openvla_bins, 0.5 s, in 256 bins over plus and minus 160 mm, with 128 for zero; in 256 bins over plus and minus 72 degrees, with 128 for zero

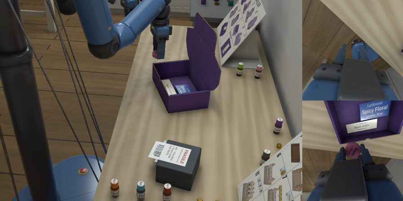R 30 -190 1450, -2 82 58, 24 56 -79, 48. L -97 -373 1746, 6 79 60, 42 53 -74, 41. Base. Camera 851, 2 -81 -58

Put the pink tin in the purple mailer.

128 128 128 128 128 128 115 128 128 128 128 128 128 110 128 127 128
